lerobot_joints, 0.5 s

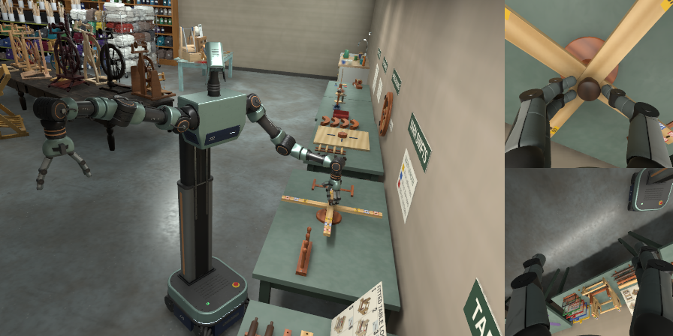R joints -16 113 23 -66 104 29, 262 -811 596, 0 0 -100, 0 100 0, 126, tips 0 -75 146, 12 74 147, -12 74 147. L joints 27 30 56 26 -87 -42, 522 497 117, -1 1 -100, -90 44 1, 36, tips 0 27 145, 12 -26 147, -12 -26 147. Torso joints 881. Base. Camera 1415 -1146 1170, -62 66 -43, 71 70 5
{"right_j1.pos": -15.9, "right_j2.pos": 113.1, "right_j3.pos": 23.2, "right_j4.pos": -65.6, "right_j5.pos": 103.8, "right_j6.pos": 29.5, "right_grip.pos": 100, "right_thumb_x.pos": 0.0, "right_thumb_y.pos": -74.9, "right_thumb_z.pos": 145.6, "right_index_x.pos": 11.5, "right_index_y.pos": 73.6, "right_index_z.pos": 146.7, "right_middle_x.pos": -11.5, "right_middle_y.pos": 73.6, "right_middle_z.pos": 146.7, "left_j1.pos": 27.1, "left_j2.pos": 29.7, "left_j3.pos": 55.8, "left_j4.pos": 25.9, "left_j5.pos": -86.9, "left_j6.pos": -42.2, "left_grip.pos": 29, "left_thumb_x.pos": 0.0, "left_thumb_y.pos": 27.2, "left_thumb_z.pos": 145.0, "left_index_x.pos": 11.5, "left_index_y.pos": -26.0, "left_index_z.pos": 146.6, "left_middle_x.pos": -11.5, "left_middle_y.pos": -26.2, "left_middle_z.pos": 146.6, "t1.pos": 881.3, "forward.pos": 0.0, "left.pos": 0.0, "turn_left.pos": 0.0}

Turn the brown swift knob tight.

{"right_j1.pos": -16.0, "right_j2.pos": 113.1, "right_j3.pos": 23.2, "right_j4.pos": -65.5, "right_j5.pos": 103.8, "right_j6.pos": 29.4, "right_grip.pos": 100, "right_thumb_x.pos": 0.0, "right_thumb_y.pos": -74.9, "right_thumb_z.pos": 145.6, "right_index_x.pos": 11.5, "right_index_y.pos": 73.6, "right_index_z.pos": 146.8, "right_middle_x.pos": -11.5, "right_middle_y.pos": 73.6, "right_middle_z.pos": 146.8, "left_j1.pos": 27.0, "left_j2.pos": 29.8, "left_j3.pos": 55.9, "left_j4.pos": 26.3, "left_j5.pos": -86.8, "left_j6.pos": 21.9, "left_grip.pos": 29, "left_thumb_x.pos": 0.0, "left_thumb_y.pos": 26.9, "left_thumb_z.pos": 144.9, "left_index_x.pos": 11.5, "left_index_y.pos": -26.0, "left_index_z.pos": 146.5, "left_middle_x.pos": -11.5, "left_middle_y.pos": -25.6, "left_middle_z.pos": 146.5, "t1.pos": 881.3, "forward.pos": 0.1, "left.pos": 0.0, "turn_left.pos": 0.0}
